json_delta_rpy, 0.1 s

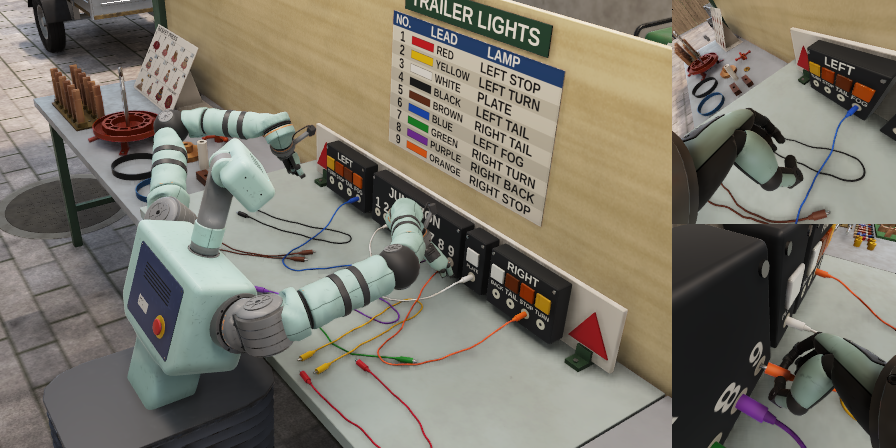R 723 -84 845, 51 29 -81, 0 -94 -33, 3, tips 14 27 90, 17 47 92, 6 38 52. L 539 313 992, 33 -30 -90, -16 -95 26, 12, tips 15 -22 90, 14 -57 91, 5 -37 62. Base. Camera -392 -1303 1918, 47 73 -50, 84 -54 0

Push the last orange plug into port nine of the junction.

{"right": {"position": {"x": 0.2, "y": 0.5, "z": 0.2}, "grip": 0.00, "thumb": {"thumb_x": 0.4, "thumb_y": 2.0, "thumb_z": -1.0}, "index": {"index_x": 0.3, "index_y": -1.5, "index_z": -1.5}}}
